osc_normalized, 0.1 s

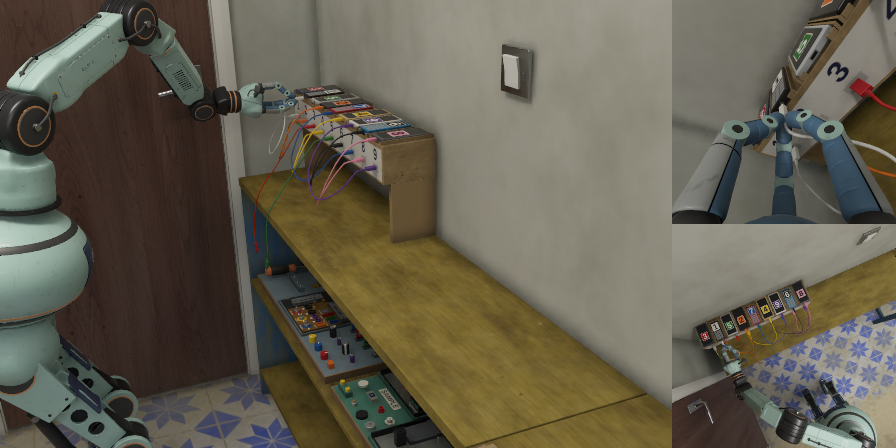R 689 365 1001, 100 -2 -9, -9 0 -100, 0, tips 0 -8 147, 8 5 148, -5 3 147. Base. Camera -34 -1595 1460, 37 85 -37, 91 -41 -5

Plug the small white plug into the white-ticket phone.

[0.010, -0.003, 0.000, 0.000, 0.000, 0.000, 1.00, 0.000, 0.000, 0.000, 0.000, 0.000, 0.000, 0.000, 0.000, 0.000, 0.000, 0.000, 0.000]
